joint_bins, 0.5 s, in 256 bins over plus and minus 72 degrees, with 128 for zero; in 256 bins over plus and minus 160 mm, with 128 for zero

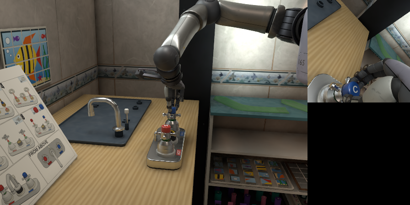R joints 104 29 55 92 101 100 -3, 457 -165 108, 0 0 -100, -51 -86 0, 18, tips 15 24 104, 20 55 106, 5 54 105, -8 34 49. Torso joints 824. Base. Camera 626 705 396, -12 -95 -29, -99 12 1

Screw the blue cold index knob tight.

128 128 127 126 130 127 128 76 127 112 132 130 140 131 129 138 131 128 128 128 128 128 128 128
